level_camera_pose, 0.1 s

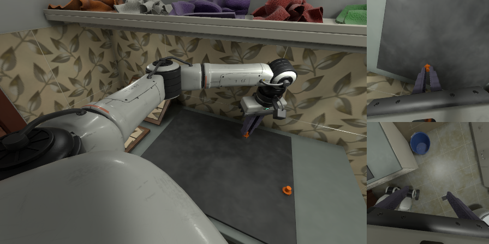R 477 257 -170, 0 100 0, 56 0 -83, 128. L 243 416 478, -4 97 24, -99 0 -15, 12. Base. Head 56 38. Camera 476, 0 61 79, 100 0 0
R619564208500600500556500417128 L561604369496597524401500485012 B500500500 E500500

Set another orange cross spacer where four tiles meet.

L552602371495597524402500479008
